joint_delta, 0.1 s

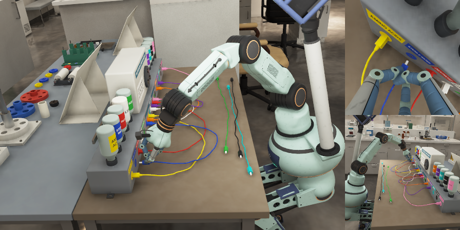R joints -35 26 73 -37 52 143, 617 295 60, 49 -9 -87, -4 -100 8, 5, tips 0 -6 145, -11 -6 126, -5 13 148. Torso joints 12. Base. Camera 560 1313 767, -4 -88 -47, -99 9 -9

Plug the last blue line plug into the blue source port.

R501505490500506504495t500514491i500500501m510483492 B500500500
